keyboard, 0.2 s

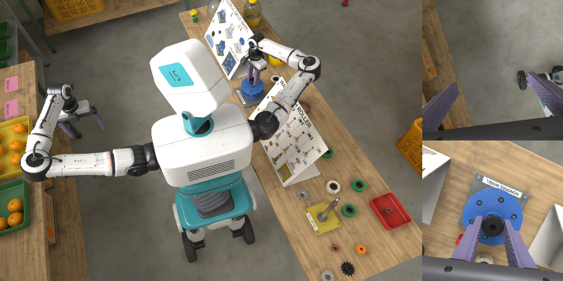R 160 1193 1098, 0 100 0, -56 0 83, 38. L -602 1073 728, 0 100 0, 96 0 28, 128. Base. Camera 1313, -4 85 52, 100 5 0

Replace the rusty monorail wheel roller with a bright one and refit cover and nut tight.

R> e25 x11
